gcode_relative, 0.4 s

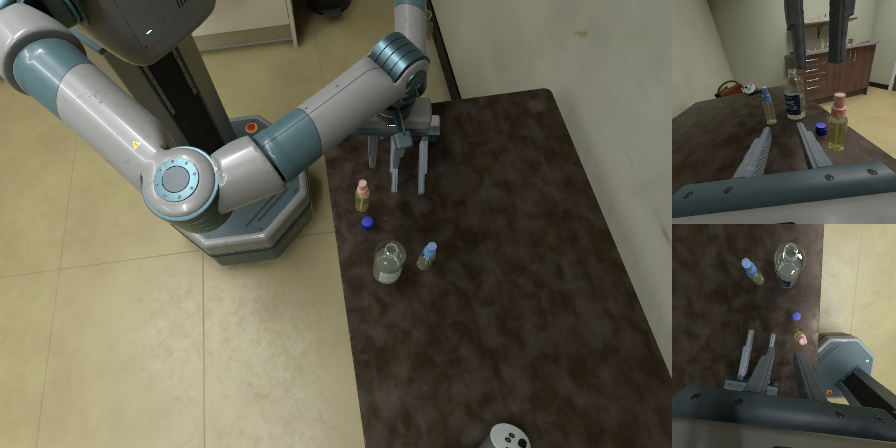R 618 41 177, -1 0 -100, -81 -58 1, 35. L 668 73 64, 54 -81 -25, -83 -55 0, 47. Camera 834 -349 903, -27 28 -92, 79 61 -4

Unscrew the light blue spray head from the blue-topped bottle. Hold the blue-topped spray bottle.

T1 G91 G1 X80.0 Y-33.3 Z1.0
T2 G91 G1 X59.5 Y-44.8 Z-8.4 A0.1 B0.5 C3.8 S47.4
